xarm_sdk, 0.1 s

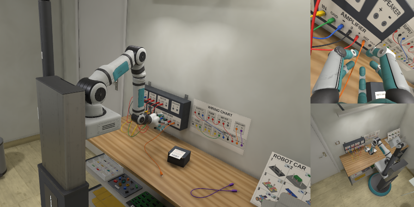R 679 75 958, 93 -1 -38, -13 -95 -29, 42, tips 0 -29 147, 27 -9 146, 17 24 147, -17 24 146, -28 -9 146. Base. Camera -550 -998 1688, 68 65 -34, 71 -70 9
arm.set_servo_cartesian([678.8, 74.7, 958.5, -142.8, -61.8, -41.6])
arm.set_gripper_position(227)
arm.move_thumb(0.0, -29.1, 146.6)
arm.move_index(27.4, -8.8, 146.2)
arm.move_middle(17.1, 23.6, 146.5)
arm.move_ring(-16.8, 23.8, 146.5)
arm.move_little(-28.3, -9.4, 146.2)
base.move(0.0, 0.0, 0.0)

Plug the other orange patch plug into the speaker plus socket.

arm.set_servo_cartesian([670.4, 63.6, 959.9, -144.2, -61.0, -47.7])
arm.set_gripper_position(228)
arm.move_thumb(0.0, -28.9, 146.7)
arm.move_index(27.5, -8.9, 146.1)
arm.move_middle(16.8, 23.5, 146.5)
arm.move_ring(-16.8, 24.0, 146.4)
arm.move_little(-28.4, -9.3, 146.2)
base.move(-0.1, -0.1, 0.0)
